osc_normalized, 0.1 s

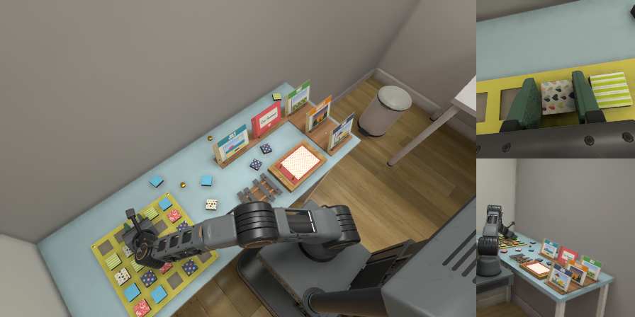R 537 453 33, 83 -3 -55, -3 -100 1, 39. Base. Camera 143 387 920, 34 -37 -86, -68 -73 5

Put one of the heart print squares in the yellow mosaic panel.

[0.000, 0.000, 0.000, 0.000, 0.000, 0.000, -0.01, 0.000, 0.000, 0.000]
